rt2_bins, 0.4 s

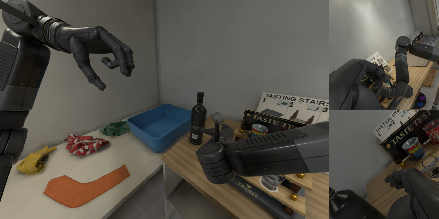R 580 -63 178, 89 37 -26, 38 -93 -4, 96, tips 15 -13 123, 21 106 124, 3 106 125, -12 107 122, -27 101 104. L 355 190 418, -21 -52 -83, -30 84 -45, 45, tips 15 -17 124, 24 -77 125, 6 -77 125, -10 -40 66, -22 -40 59. Base. Head 14 17. Camera 152 25 447, 88 24 -41, 25 -97 -3

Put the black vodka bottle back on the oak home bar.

0 89 113 152 128 128 128 0 128 128 128 128 128 128 128 128 128 128 128 128 128 128 128 128 128 128 128 128 128 135 128 128 128 128 128 128 128 128 128 128 128 128 128 128 128 128 128 128 128 128
